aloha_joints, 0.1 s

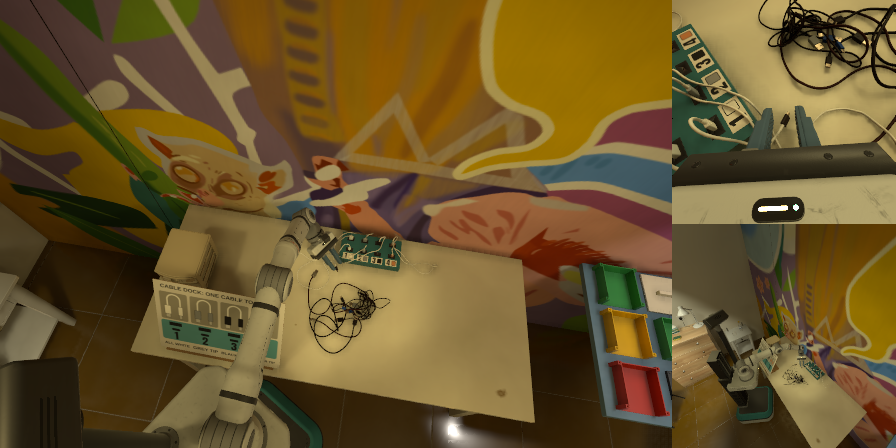R joints -26 81 44 -41 86 -46, 702 149 777, -5 -75 -65, -100 6 1, 27. Torso joints 511. Base. Camera 173 -166 2194, 41 26 -87, 62 -78 6
[-0.453, 1.415, 0.769, -0.720, 1.499, -0.804, 0.24, 0.511, 0.000, 0.000, 0.000]

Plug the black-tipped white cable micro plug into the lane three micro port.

[-0.454, 1.445, 0.744, -0.720, 1.495, -0.799, 0.21, 0.511, 0.000, 0.000, 0.000]
